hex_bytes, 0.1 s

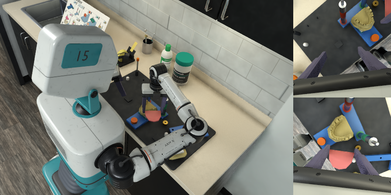R 114 956 819, 0 100 0, 100 0 8, 80. L -51 935 954, 30 95 6, 20 0 -98, 104. Base. Camera 1073, 6 73 69, 100 -9 0

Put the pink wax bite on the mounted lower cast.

84A8057F480080B8E36608008008008008008002FD800800800
